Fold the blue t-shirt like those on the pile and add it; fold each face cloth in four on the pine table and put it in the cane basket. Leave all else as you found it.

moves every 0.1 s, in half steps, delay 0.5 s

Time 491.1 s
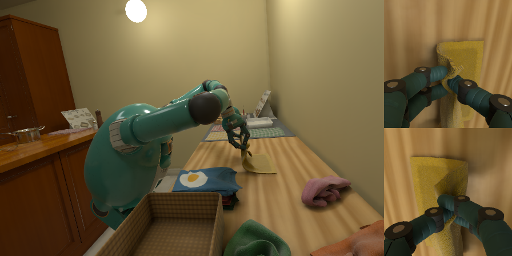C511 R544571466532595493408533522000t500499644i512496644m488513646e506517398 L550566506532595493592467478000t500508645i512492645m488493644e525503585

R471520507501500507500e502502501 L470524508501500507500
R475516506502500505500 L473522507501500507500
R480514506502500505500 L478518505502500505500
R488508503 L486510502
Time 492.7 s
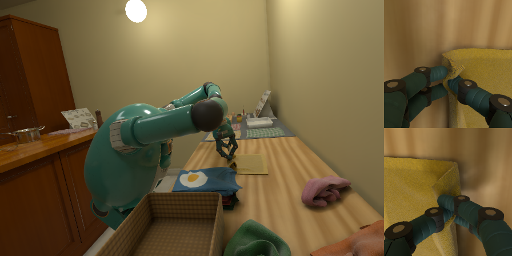C511 R533579468515599496404516523000t500499644i512496644m488513646e507521398 L540575509515599496596484477000t500508644i512492646m488493644e526505585

R541500486503500512500 L557500486503500512500e521510463
R543504487503500512500 L558504489503500512500e520512465
R543510487503500512500 L556512488503500512500e520512461
R541514488503500512500 L553520489503500512500e521518459
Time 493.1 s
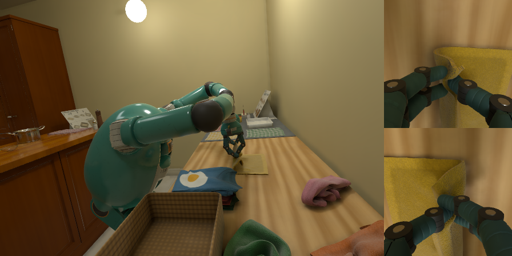C511 R540577466509600498403509523000t500499643i512496644m488513646e507522398 L549573507509600498597491477000t500508644i512491646m488493644e528505581

R537518486501500512500 L551526490504500511500
R534520489502500510500 L545528492502500510500
R529522489502500510500 L541528492502500510500
R524522491502500510500 L534528493502500510500
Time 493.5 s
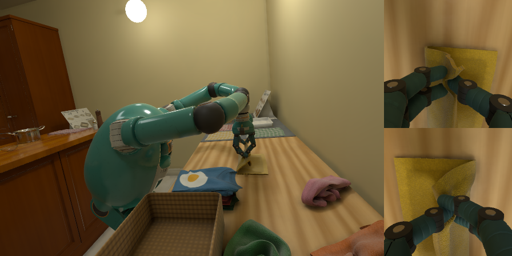C511 R549578463499600500403499523000t500499643i512496644m488513646e509524401 L561575504498600500597502476000t500508644i512491646m488493644e533508572

R521522492502500510500 L528528495503498508500
R519520493501500507500 L526526496504498506500
R514518493500500504500 L521524498502500505500
R507512494 L511516500501500503500
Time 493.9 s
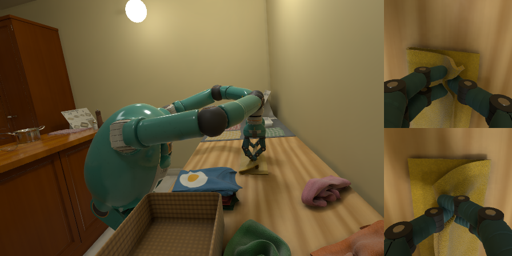C511 R557583461490599502403490523000t500499643i512496644m488513646e511528406 L571580502489599502597511476000t500508644i512491646m488493644e537513563

R502504496499500502500
hold
R498500499
hold
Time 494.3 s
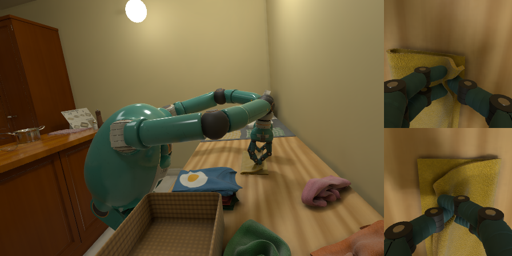C511 R561587460484599504404483523000t500499643i512496644m488513646e513531410 L577586500483598504596517477000t500508644i512491646m488493644e540519556

R499502497 L501500503
R500504496 L497504503
R500508496 L495508502
R498510495 L495508502503498499500
R498508495 L495506502
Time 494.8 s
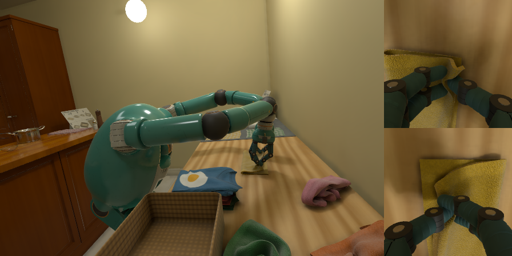C511 R561587460483598504404482523000t500499643i512496644m488513646e513532411 L577587500483598504596518477000t500508644i512491646m488493644e540519556

L497504501
hold
hold
R502500496t500525482i500482488 L501500503i500522488
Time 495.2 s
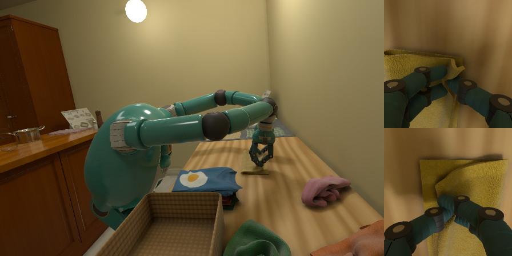C511 R561589459483598504404482523000t500499643i512496644m488513646e513532410 L576588500483598504596518477000t500508644i512491646m488493644e540519556

R504500495t500516488i500491493m500483492 L504500502t500481488i500515492m500512494
R504502495t500495498i500511500m500498498 L505500502t500500497i500499498m500496500
R505502494t500478502i500524502m500510500 L505502502t500516501i500486501m500484502
R507502494t500475503i500521503m500513501 L506500501t500519502i500483502m500482503
R509500495t500475503i500522503m500514501 L505500498t500519502i500483501m500483502
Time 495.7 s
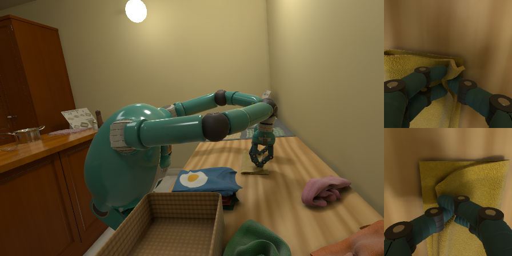C511 R561589459483598504404482523000t500499643i512496644m488513646e513533410 L576588500483598504596518477000t500508644i512491646m488493644e540520556

R509498495t500490501m500507501 L506498496t500508501i500492501m500492501
R509498495t500498500m500502500 L505498498t500502500i500498500m500498500
R509500495t500502500m500499500 L505498498i500501500m500501500
R510500493 L505498498t500499500
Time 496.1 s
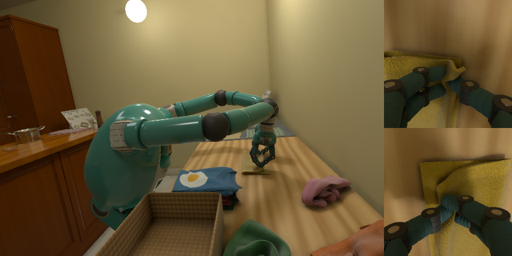C511 R562589458483598504404482523008t500488644i512509645m488517646e513533411 L577589500483598505596518478013t500515644i512485646m488485645e540520555

R510498492 L505498498t500499500
R510498493 L505496498
R506500496e497492501
L502500501
